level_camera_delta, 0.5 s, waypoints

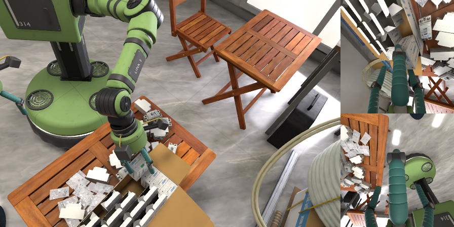R -383 551 347, 0 100 0, -100 0 -6, 102. L -7 643 257, 32 91 -28, -70 42 57, 62. Camera 1302, 9 82 56, 99 -11 0

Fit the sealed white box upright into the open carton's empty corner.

R500500500500500500501 L500525500500500500490
